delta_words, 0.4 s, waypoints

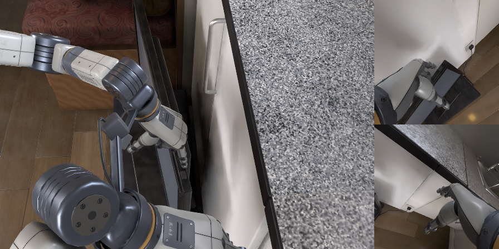R 16 507 152, 0 100 0, 100 0 -1, 96, tips 15 -12 123, 21 106 124, 4 106 125, -13 107 122, -28 104 102. L -39 697 420, -24 97 4, -96 -24 11, 65, tips 15 12 123, 21 -106 124, 5 -30 77, -8 -23 82, -18 -27 85. Camera 1471, 2 81 58, 100 -3 0

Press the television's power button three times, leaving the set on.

R right 0 L down 20 near 5 tipright 1 open 1t500500500i500500500m500497495r499499495l503500496
